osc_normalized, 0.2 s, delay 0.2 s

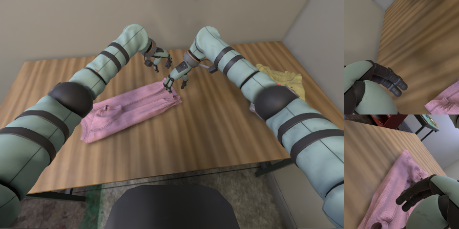R 543 -17 97, -3 6 -100, -36 93 6, 41, tips 12 13 104, 18 66 105, 3 66 106. L 663 43 95, 4 4 -100, -58 81 1, 41, tips 12 -13 104, 18 -66 105, 4 -66 105. Base. Head 0 52. Camera 125 0 572, 53 0 -85, 0 -100 0

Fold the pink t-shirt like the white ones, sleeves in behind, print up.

[-0.004, 0.002, -0.041, 0.000, -0.012, -0.001, -0.03, 0.000, 0.000, 0.000, 0.000, 0.000, 0.000, 0.000, 0.000, 0.000, 0.003, -0.001, -0.035, -0.001, -0.010, 0.000, -0.02, 0.000, 0.000, 0.000, 0.000, 0.000, 0.000, 0.000, 0.000, 0.000, 0.000, 0.000, 0.000, 0.000, 0.000]
